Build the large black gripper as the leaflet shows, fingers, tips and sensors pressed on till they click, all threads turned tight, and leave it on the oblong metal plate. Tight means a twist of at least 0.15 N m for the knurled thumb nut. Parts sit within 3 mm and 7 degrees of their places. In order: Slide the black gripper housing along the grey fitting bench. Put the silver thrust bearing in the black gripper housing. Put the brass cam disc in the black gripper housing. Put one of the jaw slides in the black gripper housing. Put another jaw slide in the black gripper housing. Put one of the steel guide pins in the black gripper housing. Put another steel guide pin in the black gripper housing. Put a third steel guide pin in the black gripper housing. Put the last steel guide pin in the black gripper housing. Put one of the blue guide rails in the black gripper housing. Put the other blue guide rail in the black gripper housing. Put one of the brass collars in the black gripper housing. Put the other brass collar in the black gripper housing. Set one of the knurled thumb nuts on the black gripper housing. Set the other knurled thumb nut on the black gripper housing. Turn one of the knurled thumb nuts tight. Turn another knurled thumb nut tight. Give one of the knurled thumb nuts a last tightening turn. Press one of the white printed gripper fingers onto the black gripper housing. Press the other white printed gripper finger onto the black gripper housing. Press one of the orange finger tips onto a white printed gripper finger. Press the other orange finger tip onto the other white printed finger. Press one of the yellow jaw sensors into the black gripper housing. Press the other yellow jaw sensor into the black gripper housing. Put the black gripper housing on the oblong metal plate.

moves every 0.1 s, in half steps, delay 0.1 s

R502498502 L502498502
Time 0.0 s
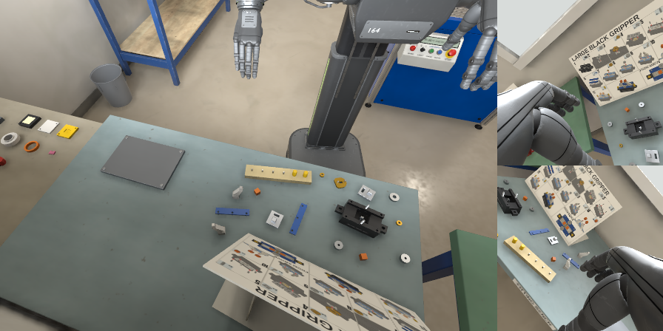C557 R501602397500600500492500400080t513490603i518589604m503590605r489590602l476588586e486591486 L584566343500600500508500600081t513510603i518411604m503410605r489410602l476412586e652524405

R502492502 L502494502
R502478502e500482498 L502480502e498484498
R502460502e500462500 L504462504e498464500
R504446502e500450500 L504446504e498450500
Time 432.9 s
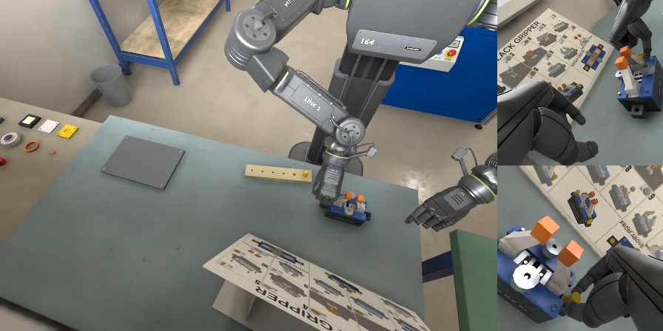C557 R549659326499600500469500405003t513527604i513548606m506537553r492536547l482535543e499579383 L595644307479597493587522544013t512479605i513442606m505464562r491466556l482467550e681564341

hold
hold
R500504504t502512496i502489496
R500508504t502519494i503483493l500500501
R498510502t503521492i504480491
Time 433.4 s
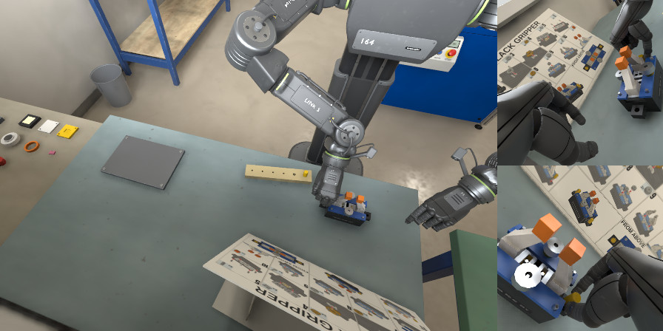C557 R549659326499600500469500405002t513528604i513548606m506537553r492536547l482535543e499580383 L595644307479597493587522544013t512479605i513442606m505464562r491466556l482467550e681564341

R498510502i504479491
R498512502
R500514502l501500499
R500518502
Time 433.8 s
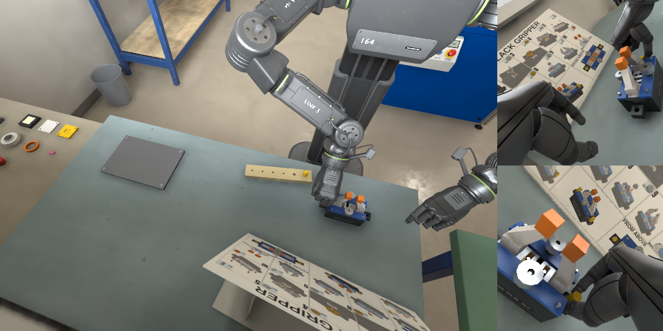C557 R549660326499600500469500405001t513529604i513548606m506537553r492536547l481535543e499581383 L595644307479597493587522544013t512479605i513442606m505464562r491466556l482467550e681564341

R498520502
R498520502
Rt502519493i504478490
hold
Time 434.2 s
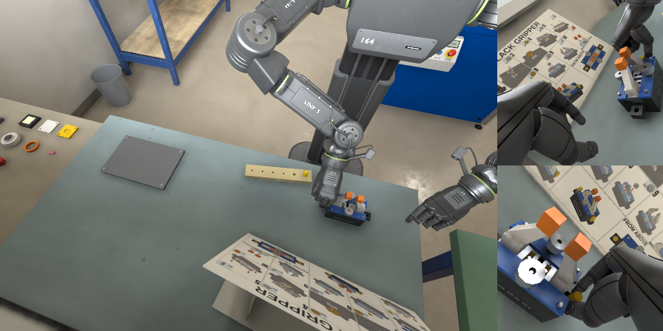C557 R549661326499600499469499405001t512529604i513547606m506537553r492536547l482535542e499581383 L595644308479597493587522544013t512479605i513442606m505464562r491466556l482467550e681564341

hold
R498510502t502517494i503481491
R498504502t502516494i503482492
R500498502t502515495i502483493
R500494504i502484493e502492498
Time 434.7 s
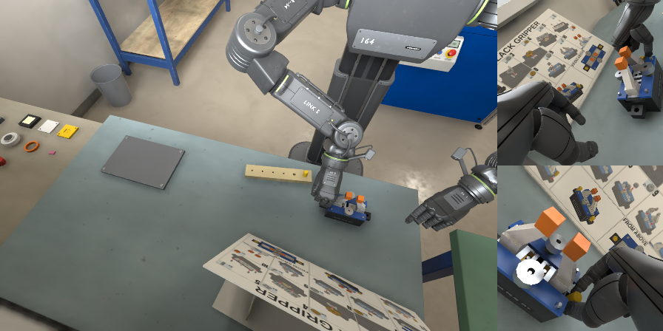C557 R549661326499600500468500405002t513528604i516547606m506537553r492536547l482535542e499581383 L595644307479597493587522544013t512479605i513442606m505464562r491466556l482467550e681564341

R500494504t501515495i500485493
R502494504t500514495
Rt500514496
Rt504514496i503485495
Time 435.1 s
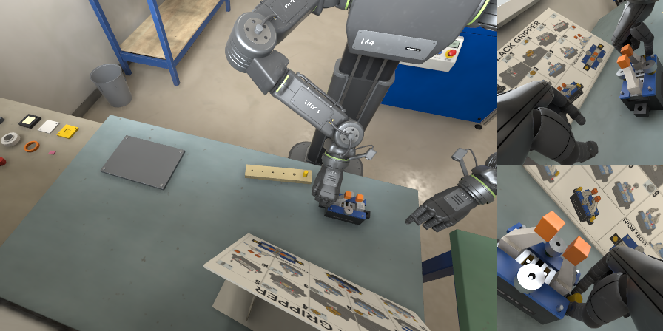C557 R549660326499600500469500405002t511528604i513547605m506537553r492536547l482535542e499580383 L595644307479597493587522544013t512479605i513442606m505464562r491466556l482467550e682564341

hold
Ri503486494
Rt502507498i501493497
Rt499500500i499500500
Rt500499500i499501500
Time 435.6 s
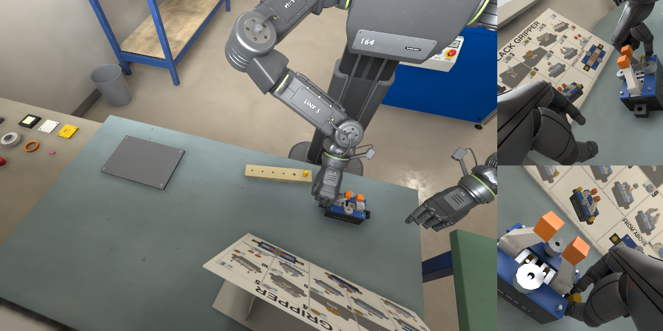C557 R549660326499600500469500405003t511527604i514548606m506537553r492536547l482535542e499580383 L595644307479597493587522544013t512479605i513442606m505464562r491466556l482467550e682564341

Rt500498500i500501500
Ri500502499
Rt500498499i499502499
Rt501495500i499508500m500500503r500500502l500499503
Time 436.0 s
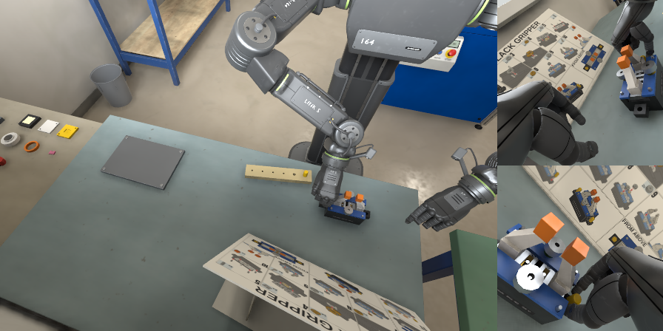C557 R549660326499600500469500405006t511525604i514550606m506537553r492536547l482535542e499580383 L595644307479597493587522544013t512479605i513442606m505464562r491466556l482467550e681564341

Rt501497500i499507500m500499504r500499503
Rm500499507r500498504l500498505
Rt501500500i500501500r500499504l500499503
R498490502498492500500m499501503 L491490511502496498500
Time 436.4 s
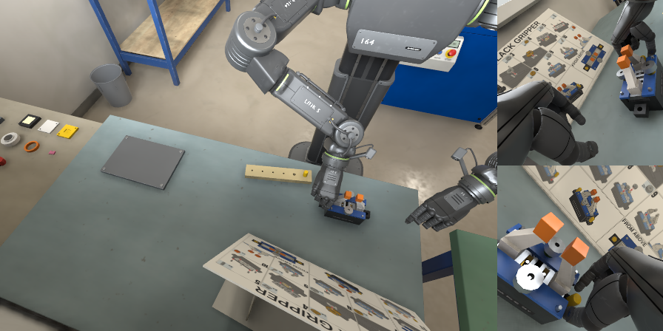C557 R549660326499600500469500405012t512522604i513557605m506536558r492534551l482533547e499580383 L595644307479597493587522544013t512479605i513442606m505464562r491466556l482467550e681564341

R498476504494478500500m499500502r500500503l500500501 L476474522502486496500e492494497
R490458505490464501500m500500502l500500501 L451464540504478494500
R479444508488458499500m500500502l500500501 L425464560503472492500
R459438513488456499500r500500502l500500501 L406474576503470492500
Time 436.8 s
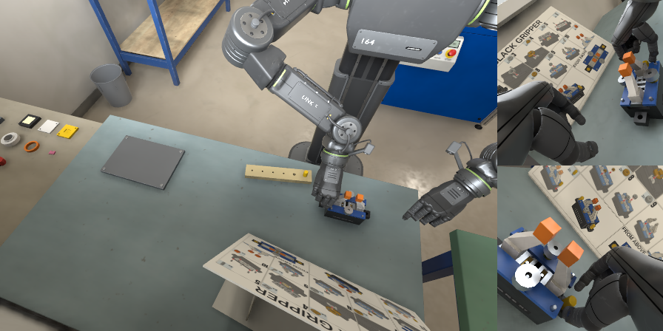C557 R548655326499600496482496402012t512522604i513557606m505536561r492534554l482533548e494576387 L590641311482598493583519552013t512479605i513442606m505464562r491466556l482467550e678563340

R433436517488454497500l500500501e432448582 L394484585503470492500e401514466
R413442521488454497500l501500502e430452600 L391492587503470492500e375512466
R399454522488454495500e431476616 L389500589505470492500e359514471
R399472522488454495500e440488609 L391508589506470494500e346520484
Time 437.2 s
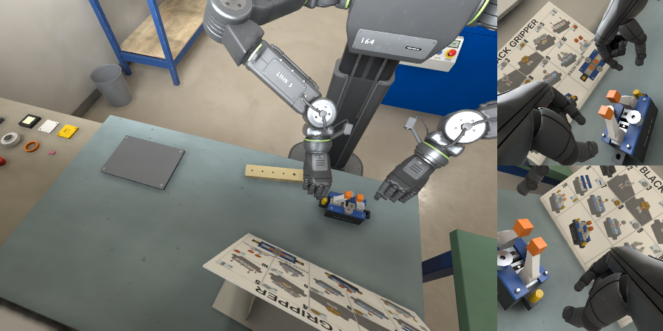C557 R537645328502599489508489401012t512522604i513557606m505537562r492534556l482533550e482569403 L572638324488599493574513566013t512479605i513442606m505464562r491466556l482467550e659565334

R409488521488454495500 L391516589506470494500e339526497
R431498515488454495500 L394526587506470494500e342532508
R451508510489456493500e497472514 L400538582506470494500e345546522
R468508507492464495500e515452483 L413548573506470494500e364554531
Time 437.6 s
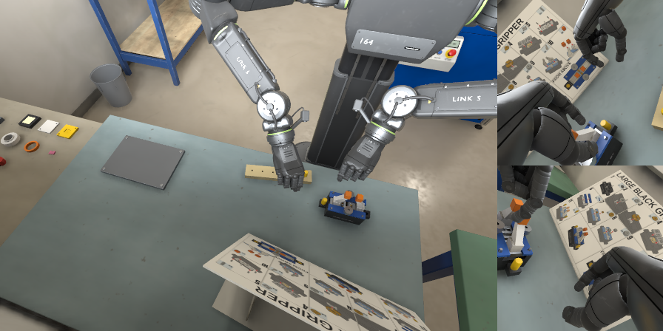C557 R523644331509598484534482408012t512522604i513557606m505537562r492534556l482533550e477565414 L553642339494600495561508579013t512479605i513442606m505464562r491466556l482467550e633570334

L430554560506470496500e386556535
L453552542506470496500e418562533
R500498502498498500500 L474548524506470496500e448564526
L489536513506476496500e477558516
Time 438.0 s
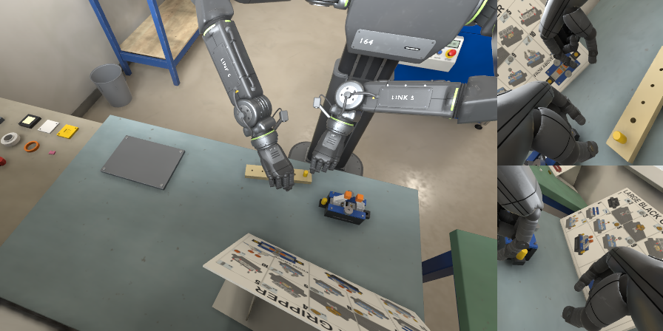C557 R519644331513598482545478413012t512522604i513557606m505537562r492534556l482533550e478561412 L542651348499600498546502589013t512479605i513442606m505464562r491466556l482467550e617580339

hold
L502508502502494500500
hold
hold
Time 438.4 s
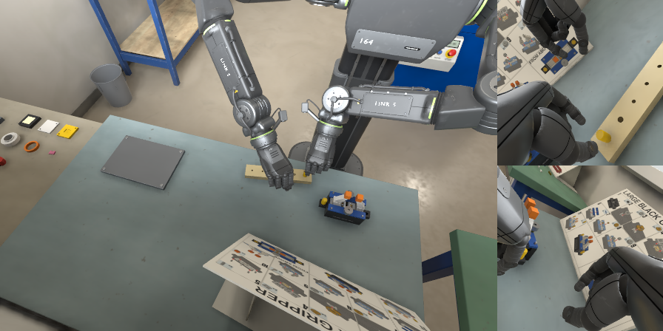C557 R519645331513597482545478414012t512522604i513557606m505537562r492534556l482533550e478561412 L541654349500600500539500592013t512479605i513442606m505464562r491466556l482467550e616585341

hold
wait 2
R506498502
R508498501
hold
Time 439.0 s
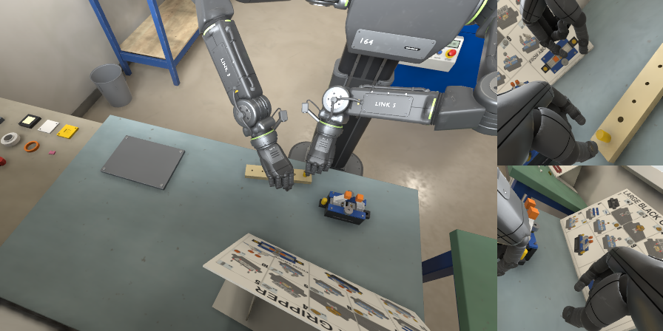C557 R520644331513597482545478414012t512522604i513557606m505537562r492534556l482533550e478561412 L541654349500600500539500592013t512479605i513442606m505464562r491466556l482467550e616585340

hold
R504500502
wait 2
L496510504e498520504
L491522507e493538511
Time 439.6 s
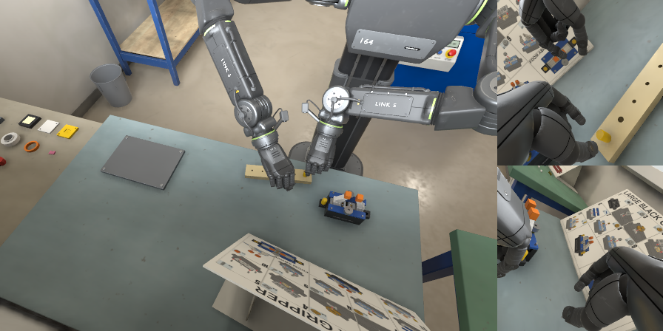C557 R520644331513597482545478413012t512522604i513557606m505537562r492534556l482533550e478561412 L541654349500600500539500592013t512479605i513442606m505464562r491466556l482467550e616586341

L491532507e495548512
L496534504e501544510
L500528504
L502518502
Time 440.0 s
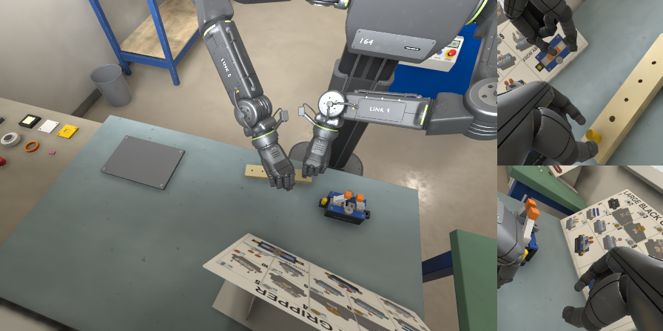C557 R520645331513597482545478413012t512522604i513557606m505537562r492534556l482533550e478561412 L539660349500600501539499592013t512479605i513442606m505464562r491466556l482467550e615593342

L502508502
hold
hold
hold
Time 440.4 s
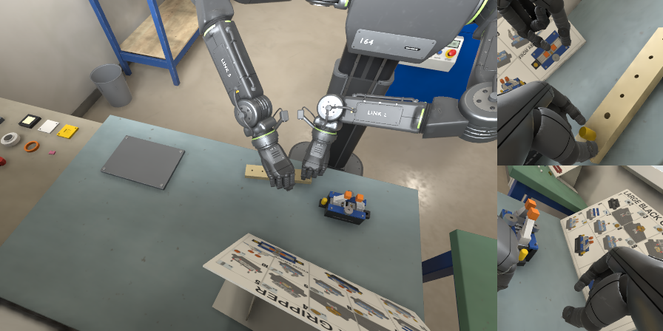C557 R520644331513597482545478414012t512522604i513557606m505537562r492534556l482533550e478561412 L539661350500600500539500592013t512479605i513442606m505464562r491466556l482467550e615594343

Lt500495500i500506500
hold
Lt500495500i500506500
Lt500495500i500506500
Lt500495500i500506500
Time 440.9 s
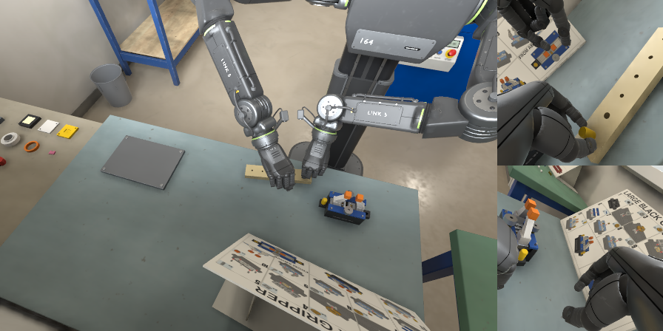C557 R520644331513597482545478414012t512522604i513557606m505537562r492534556l482533550e478561412 L539661350500600500539500592005t513474605i513448606m505464562r491466556l482467550e615594343

Lt500495500i501507500
Lt500497499i501505498
Lt501492497i502509496m500500498r500500498l500500498
Lt501490496i502510495m500500497l501500498
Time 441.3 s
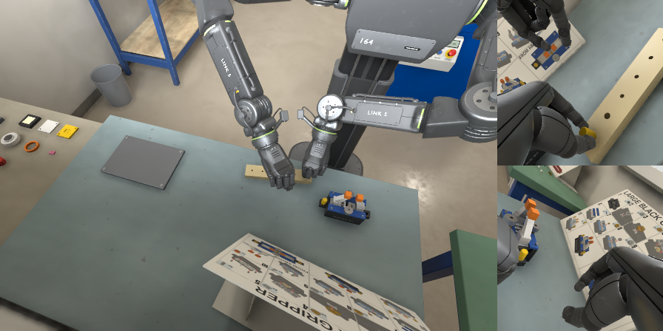C557 R520644331513597482545478414012t512522604i513557606m505537562r492534556l482533550e478561412 L539661350500600500539500592003t512472605i513451606m505464562r491466556l482467550e615594343

Lt501488497i501510497r500500497
Lt501489497m500500497l501499498
Lr500500498
Li502511496m500500497r500500498l500500498
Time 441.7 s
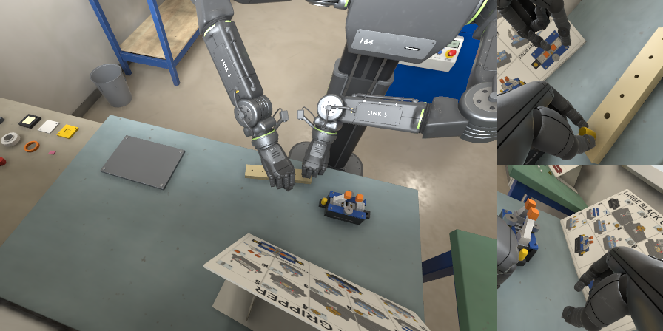C557 R520644331513597482545478414012t512522604i513557606m505537562r492534556l482533550e478561412 L539661350500600500539500592001t512471605i513451606m505463558r491466553l482467547e615594343

hold
Lm500500497r500500498l500500498
hold
Lm500500498r500500498l500499498
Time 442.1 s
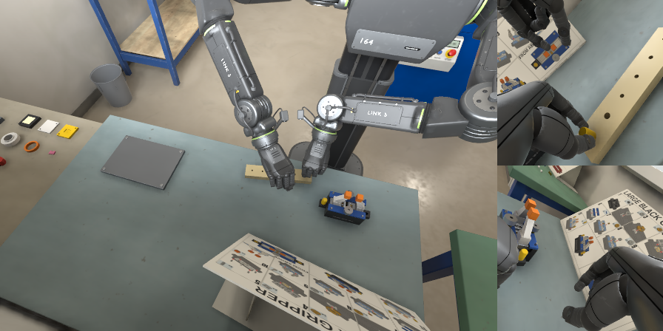C557 R520644331513597482545478414012t512522604i513557606m505537562r492534556l482533550e478561412 L539661350500600500539500592002t512471605i513451606m505463555r492467550l482466545e615594343

L502490502
L504480502e498482496
L504466502t502490497m500499499r500499499l500499499e494466494
L508458499498498500500e499452490
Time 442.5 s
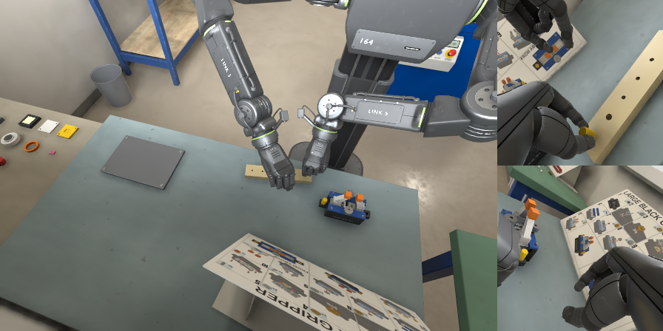C557 R520645331513597482545478413012t512522604i513557606m505537562r492534556l482533550e478561412 L539659350500600500538500592002t512471605i513451606m505463554r492466549l482466544e615591342

L519448492e507440485
L535442485498496500500e519424480
L556438472500494500500m500500499r500499499e532400475
L573436458500494500500e548376478
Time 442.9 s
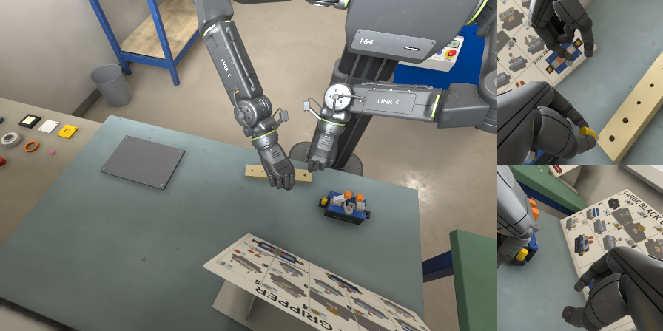C557 R520645331513597482545478414012t512522604i513557606m505537562r492534556l482533550e478561412 L544650347499600499537501593002t513471605i513451606m505462553r492465548l482465543e618579339

L590440443500494500500e565382481
L597446434498494500500e585408481
L602458426500492498500e605440480
L604470422500494498500e611464483
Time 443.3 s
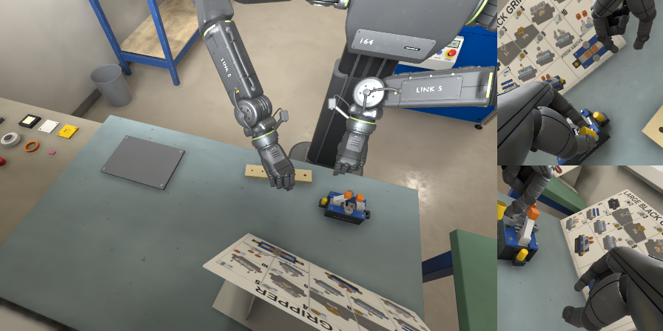C557 R520644331513597482545478414012t512522604i513557606m505537562r492534556l482533550e478561412 L559641337499600499534502594002t513471605i513451606m505462552r492465547l482465543e631562335

L604484416500494498500e613482487
L596500416498494500500e602496492
L569528428498494500500e572526492
L540556445498494500500e532544493
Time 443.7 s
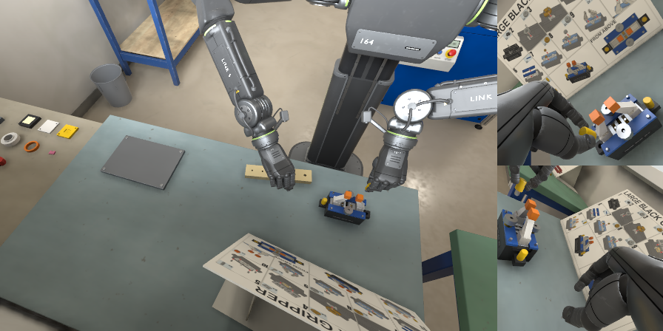C557 R520644331513597482545478414012t512522604i513557606m505537562r492534556l482533550e478561412 L575640323499600498530502595002t513471605i513451606m505462552r492465547l482465543e648561334

L517572467
L507574485
L504562498
L502548502
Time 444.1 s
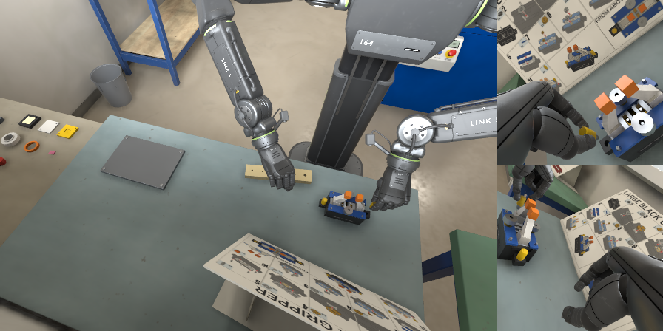C557 R520645331513597482545478413012t512522604i513557606m505537562r492534556l482533550e478561412 L577652318499600498529502596002t513471605i513451606m505462552r492465547l482465543e649570333

L502530502
hold
hold
hold
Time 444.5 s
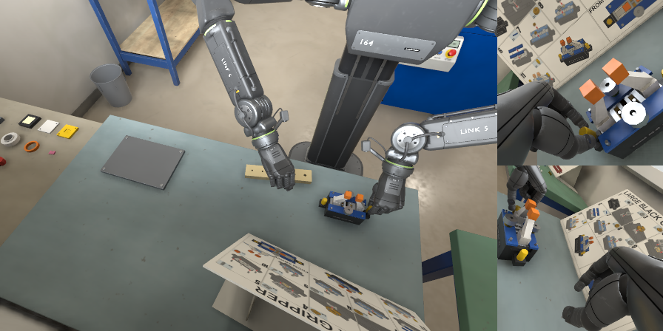C557 R520645331513597482545478413012t512522604i513557606m505537562r492534556l482533550e478561412 L577656318499600498529502596002t513471605i513451606m505462552r492465547l482465543e648573333

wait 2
L504498500502500502500
L504500498504500504500
L504500498506500504500
L504504500
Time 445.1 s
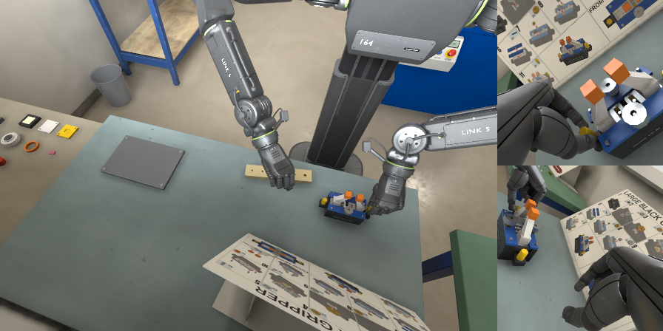C557 R520644331513597482545478414012t512522604i513557606m505537562r492534556l482533550e478561412 L577656318498600500529501596002t513471605i513451606m505462552r492465547l482465543e649573333

L502506500
L502508502
L502508502
L502508502
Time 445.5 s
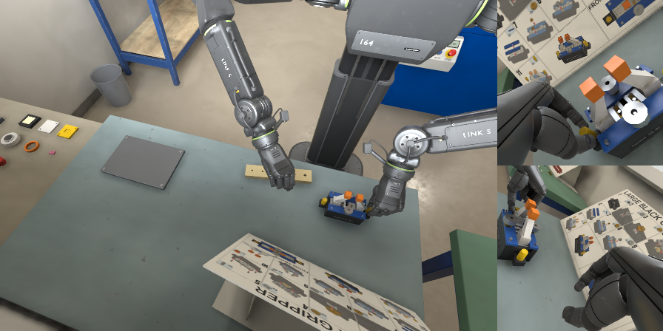C557 R520645331513597482545478414012t512522604i513557606m505537562r492534556l482533550e478561412 L577658318498600501529500596002t513471605i513451606m505462552r492465547l482465543e649574333

L502506502
L502504502
hold
hold
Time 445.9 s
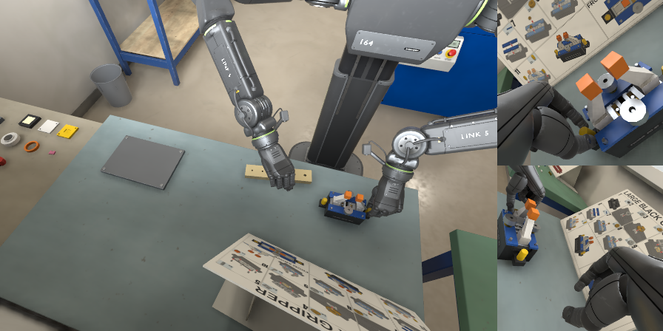C557 R520645331513597482545478413012t512522604i513557606m505537562r492534556l482533550e478561412 L577659318498600501529500596002t513471605i513451606m505462552r492465547l482465543e649575333

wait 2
L502502502t501487495i502513495m500500501r500499500
L502506502t503478491i504521491
L502510502t504470485i506528485
L502510500e492504501
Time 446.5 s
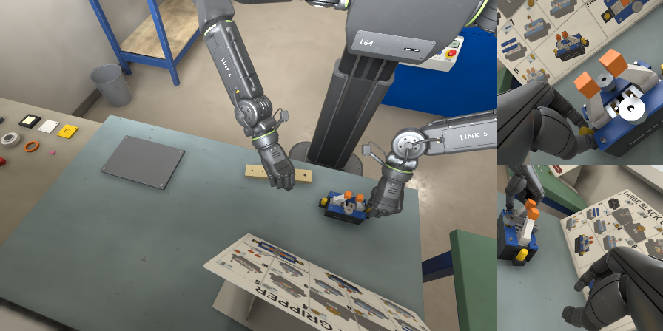C557 R520644331513597482545478413012t512522604i513557606m505537562r492534556l482533550e478561412 L577660318498600501529500596001t513470604i513451606m505462553r492464547l482465543e649576333

L502512500i506529485
L502514500
L502518500m500500499r500500499
L502520500
